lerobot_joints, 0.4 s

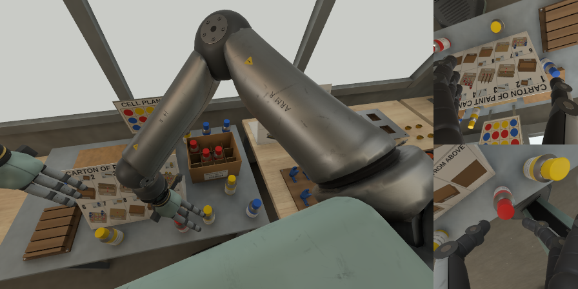R joints 108 -12 -123 111 -52 9 -23, 325 61 197, -6 -6 -100, -62 -78 9, 45, tips 0 -32 144, 23 100 131, 0 31 147, -23 102 129. L joints 135 60 -131 121 -80 19 25, 440 341 374, -1 0 -100, 50 86 -1, 126, tips 0 76 145, 23 -74 147, 0 -74 147, -23 -74 147. Torso joints 864. Base. Camera 126 -22 803, 57 -21 -79, -34 -94 0
{"right_j1.pos": 107.9, "right_j2.pos": -12.2, "right_j3.pos": -122.9, "right_j4.pos": 110.6, "right_j5.pos": -51.6, "right_j6.pos": 9.2, "right_j7.pos": -22.6, "right_grip.pos": 36, "right_thumb_x.pos": 0.0, "right_thumb_y.pos": -31.8, "right_thumb_z.pos": 144.4, "right_index_x.pos": 23.0, "right_index_y.pos": 100.2, "right_index_z.pos": 131.4, "right_middle_x.pos": 0.0, "right_middle_y.pos": 31.3, "right_middle_z.pos": 146.5, "right_ring_x.pos": -23.0, "right_ring_y.pos": 102.3, "right_ring_z.pos": 129.5, "left_j1.pos": 135.2, "left_j2.pos": 59.7, "left_j3.pos": -130.5, "left_j4.pos": 120.7, "left_j5.pos": -79.6, "left_j6.pos": 18.6, "left_j7.pos": 24.6, "left_grip.pos": 100, "left_thumb_x.pos": 0.0, "left_thumb_y.pos": 75.7, "left_thumb_z.pos": 144.9, "left_index_x.pos": 23.0, "left_index_y.pos": -74.0, "left_index_z.pos": 146.5, "left_middle_x.pos": 0.0, "left_middle_y.pos": -74.0, "left_middle_z.pos": 146.5, "left_ring_x.pos": -23.0, "left_ring_y.pos": -74.0, "left_ring_z.pos": 146.5, "t1.pos": 863.9, "forward.pos": 0.0, "left.pos": 0.0, "turn_left.pos": 0.0}

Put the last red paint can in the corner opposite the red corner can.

{"right_j1.pos": 103.5, "right_j2.pos": -11.7, "right_j3.pos": -122.7, "right_j4.pos": 109.2, "right_j5.pos": -54.2, "right_j6.pos": 6.3, "right_j7.pos": -24.2, "right_grip.pos": 30, "right_thumb_x.pos": 0.0, "right_thumb_y.pos": -27.8, "right_thumb_z.pos": 144.4, "right_index_x.pos": 23.0, "right_index_y.pos": 101.2, "right_index_z.pos": 130.4, "right_middle_x.pos": 0.0, "right_middle_y.pos": 23.3, "right_middle_z.pos": 145.5, "right_ring_x.pos": -23.0, "right_ring_y.pos": 101.7, "right_ring_z.pos": 130.5, "left_j1.pos": 135.2, "left_j2.pos": 59.6, "left_j3.pos": -130.5, "left_j4.pos": 120.6, "left_j5.pos": -79.6, "left_j6.pos": 18.7, "left_j7.pos": 24.6, "left_grip.pos": 100, "left_thumb_x.pos": 0.0, "left_thumb_y.pos": 75.7, "left_thumb_z.pos": 144.9, "left_index_x.pos": 23.0, "left_index_y.pos": -74.0, "left_index_z.pos": 146.5, "left_middle_x.pos": 0.0, "left_middle_y.pos": -74.0, "left_middle_z.pos": 146.5, "left_ring_x.pos": -23.0, "left_ring_y.pos": -74.0, "left_ring_z.pos": 146.5, "t1.pos": 862.9, "forward.pos": 0.0, "left.pos": -0.1, "turn_left.pos": 0.0}
